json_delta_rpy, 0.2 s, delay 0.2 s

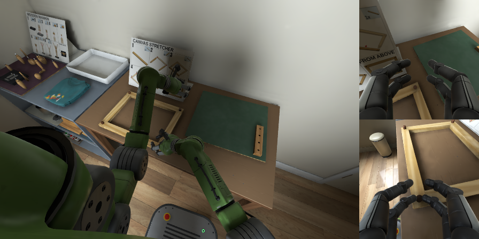R 402 234 49, 21 72 -66, 96 -29 -1, 21, tips 18 -19 147, 18 19 147, -18 13 145, -18 -13 145. L 667 180 196, 66 -37 -66, -49 -87 0, 34, tips 18 25 146, 18 -25 146, -18 -25 146, -18 25 147. Base. Head 18 54. Camera 102 23 727, 56 18 -81, 31 -95 0

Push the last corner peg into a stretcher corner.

{"right": {"grip": 0.18, "thumb": {"thumb_x": 0.0, "thumb_y": -1.1, "thumb_z": -0.1}, "middle": {"middle_x": 0.0, "middle_y": 15.5, "middle_z": 6.6}, "ring": {"ring_x": 0.0, "ring_y": -15.7, "ring_z": 6.7}}, "left": {"grip": 0.26}}
